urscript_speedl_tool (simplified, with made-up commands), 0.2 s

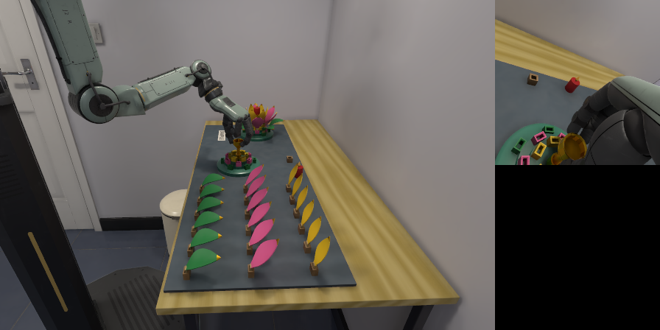R -33 394 929, 6 100 -1, 88 -5 -47, 31, tips 20 30 149, 30 81 150, 8 80 150, -13 51 68. Base. Camera 509, 0 47 88, 100 0 0

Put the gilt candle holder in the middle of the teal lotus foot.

speedl(in_tool([0.000, 0.000, 0.000, 0.00, 0.00, 0.00]), a=5)
rq_move(218)
set_thumb([-0.004, -0.019, 0.002])
set_index([0.004, 0.014, 0.000])
set_middle([0.000, 0.007, -0.003])
set_ring([0.000, 0.000, 0.000])
set_base([0.000, 0.000, 0.00])
